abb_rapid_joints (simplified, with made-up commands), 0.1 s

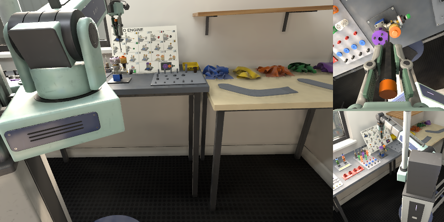R joints -62 109 83 83 0 -109 -154, 325 526 1105, 0 0 -100, 59 -81 0, 17. Torso joints 642. Base. Camera 68 -543 1161, 39 81 -44, 89 -45 -5
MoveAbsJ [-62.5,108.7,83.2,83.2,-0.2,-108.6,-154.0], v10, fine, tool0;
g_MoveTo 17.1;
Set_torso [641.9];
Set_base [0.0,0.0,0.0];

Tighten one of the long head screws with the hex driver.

MoveAbsJ [-64.6,108.1,79.1,79.1,-0.2,-107.9,-169.0], v200, fine, tool0;
g_MoveTo 0.0;
